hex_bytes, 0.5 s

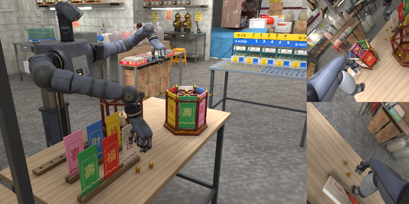R -71 521 918, -36 92 15, 85 39 -35, 40, tips 15 19 124, 24 74 125, 6 74 125, -10 40 66, -22 39 60. L 22 300 1585, 0 100 0, -62 0 79, 40, tips 15 -19 124, 23 -75 126, 7 -74 125, -10 -41 66, -22 -39 60. Base. Camera 652, 0 34 94, 100 1 0

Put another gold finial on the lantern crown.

801927AD180E7FF7FD96180080080080080080080080080080080080080080080080080080080080080094A800800800800800800800800800800800800800800800800800800
